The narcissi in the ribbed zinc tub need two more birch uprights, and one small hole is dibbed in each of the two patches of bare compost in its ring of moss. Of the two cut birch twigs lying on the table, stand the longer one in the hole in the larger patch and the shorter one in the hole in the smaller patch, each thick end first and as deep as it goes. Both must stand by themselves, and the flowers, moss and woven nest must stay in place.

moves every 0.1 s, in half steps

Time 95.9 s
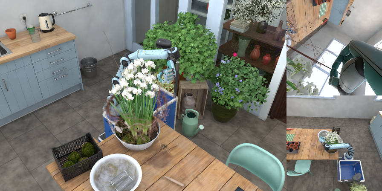C537 R524741607417520447555511418000t521546628i523561630m508553575r488551566l474550560e470765716

R495500507498506500500
R490502511496508497500
R486504512496510497500
R484506514496512497500
R484508514496514497500
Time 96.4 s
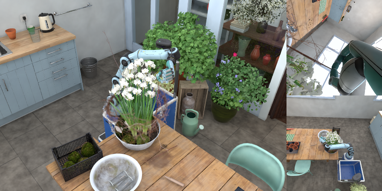C537 R521742609415520451551509414000t521546628i523561630m508553575r488551567l474550560e470765716

R488512514498512498500
R488516510498510498500
R493520507498508500500
R495522505498508500500
R497520504500506500500
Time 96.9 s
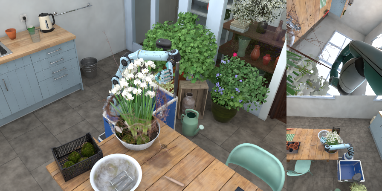C537 R519745611412520457545506411000t521546628i523561630m508553575r488551566l474550560e469765717

R500514502
R500508500
hold
R500502500
hold
hold
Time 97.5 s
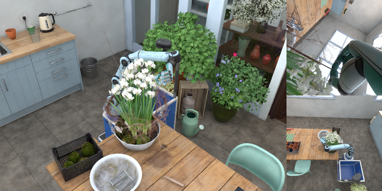C537 R519747611411520459543507410000t521546628i523561630m508553575r488551566l474550560e469765717

R500504500500502500500
R500508500
R500512500500506500500
R498516502500508500500
R500518500500510500500
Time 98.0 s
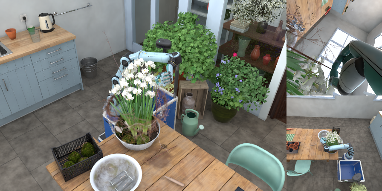C537 R519750611410521462540507409000t521546628i523561630m508553575r488551566l474550560e470765716

R500520500500512500500
R500518500500512500500
R500514500
R500510500500506500500
R500506500
